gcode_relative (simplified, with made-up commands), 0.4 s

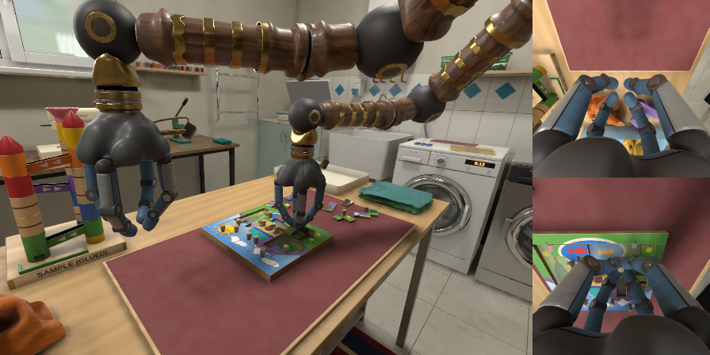R 532 -132 63, 0 0 -100, -53 85 0, 7, tips 0 -14 179, 13 0 179, 0 13 179, -14 0 178. L 657 246 180, 0 0 -100, -84 -54 0, 22, tips 0 20 179, 21 0 179, 0 -21 179, -21 0 179. Camera 261 460 388, 51 -80 -30, -84 -54 3

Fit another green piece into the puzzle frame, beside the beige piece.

T1 G91 G1 X-0.4 Y0.5 Z-6.6 A0.0 B0.0 C0.0 S0.0
T2 G91 G1 X-0.1 Y0.1 Z0.0 A0.0 B0.0 C0.0 S21.2
